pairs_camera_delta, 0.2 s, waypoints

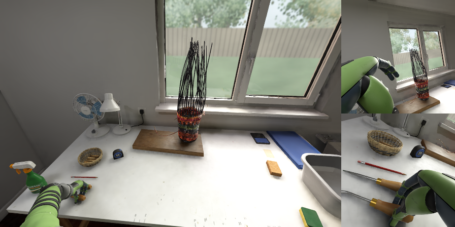R -515 472 845, -14 84 52, 29 -47 84, 24, tips 14 24 147, 22 63 143, 6 64 144. L -560 78 436, 64 42 64, -24 90 -36, 118, tips 15 27 141, 23 -110 144, 6 -110 144. Head -40 29. Camera 840, 0 -87 -49

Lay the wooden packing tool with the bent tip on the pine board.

R: position x=+3 y=-16 z=-6 rotation rx=+0.1 ry=+0.0 rz=-0.1 grip=-15 thumb thumb_x=+4 thumb_y=+35 thumb_z=-4 index index_x=-3 index_y=-23 index_z=-9 middle middle_x=-1 middle_y=-16 middle_z=-6 | L: position x=+0 y=+0 z=+0 rotation rx=-0.1 ry=+0.0 rz=+0.0
